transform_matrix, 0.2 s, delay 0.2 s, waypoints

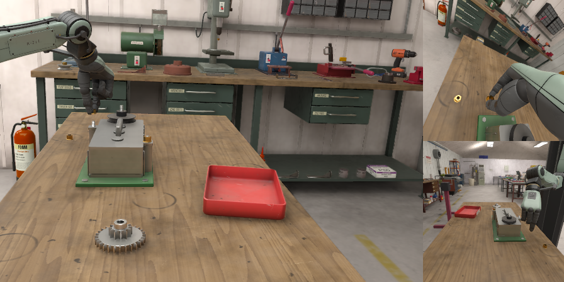R 544 -231 104, 0 1 -100, 99 -11 -1, 3, tips 21 40 149, 22 70 151, 8 54 75, -14 52 68. Base. Camera -639 -775 364, 95 15 -26, 17 -98 6
matrix: 0.108 0.994 -0.005 0.544 0.994 -0.108 0.006 -0.231 0.006 -0.006 -1.000 0.104; gripper: 0.003; thumb: 0.021 0.040 0.149; index: 0.022 0.070 0.151; middle: 0.008 0.054 0.075; ring: -0.014 0.052 0.068
base: 0.000 0.000 0.000

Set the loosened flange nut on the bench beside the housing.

matrix: 0.376 0.927 0.000 0.559 0.927 -0.376 0.001 -0.224 0.000 0.000 -1.000 0.064; gripper: 0.001; thumb: 0.022 0.052 0.145; index: 0.024 0.057 0.146; middle: 0.008 0.054 0.076
